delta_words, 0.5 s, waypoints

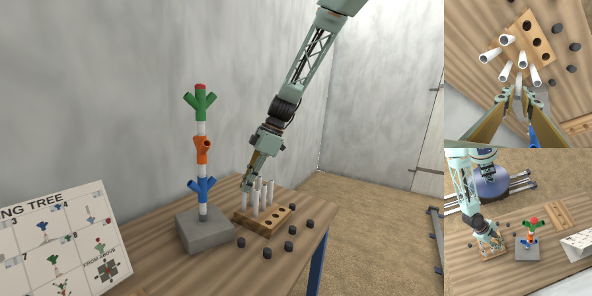R 100 373 775, -37 93 -2, 7 0 -100, 20. Camera 534, 0 27 96, 100 -1 0

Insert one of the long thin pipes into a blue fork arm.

R left 16 up 115 near 33 tipaway 3 cw 3 tipright 5 close 20
